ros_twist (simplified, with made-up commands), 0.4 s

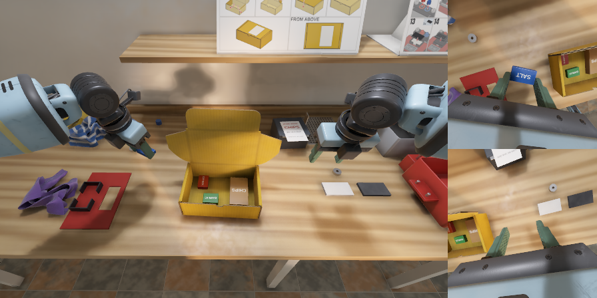R 514 -265 183, 25 -2 -97, -3 -100 1, 57. L 565 234 157, 20 -11 -97, -50 -87 0, 49. Base. Head 0 46. Camera 166 0 570, 70 0 -71, 0 -100 0

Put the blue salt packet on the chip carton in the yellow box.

right_twist: {linear: {x: 0.000, y: 0.000, z: 0.000}, angular: {x: 0.00, y: 0.00, z: 0.00}}
right_gripper: {position: 0.057}
left_twist: {linear: {x: -0.171, y: -0.105, z: 0.041}, angular: {x: 0.02, y: -0.02, z: 0.34}}
left_gripper: {position: 0.044}
cmd_vel: {linear: {x: 0.000, y: 0.000}, angular: {z: 0.000}}
head: {pan: 0.00, tilt: 0.00}
